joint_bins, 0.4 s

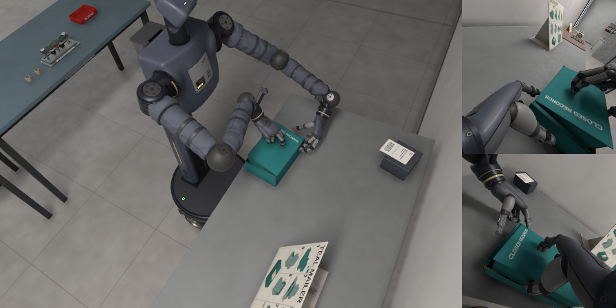R joints 76 15 -103 119 35 -96 115, 420 22 108, 1 5 -100, 99 -12 0, 75, tips 16 3 124, 24 92 125, 8 96 125, -10 40 66, -21 39 60. L joints 44 28 -46 62 105 -77 -13, 515 102 62, -66 -49 -56, -67 72 17, 92, tips 15 7 124, 24 -98 127, 6 -101 126, -10 -40 66, -22 -39 59. Torso joints 749. Base. Camera 805 -760 1255, -36 45 -82, 86 51 -10

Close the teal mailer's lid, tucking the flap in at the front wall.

127 132 136 121 148 137 119 185 127 126 128 128 128 128 127 125 128 128 128 128 128 128 128 128 128 128 128 128 128 127 255 128 128 128 128 127 127 128 128 128 128 128 128 128 128 128 129 128 128 128
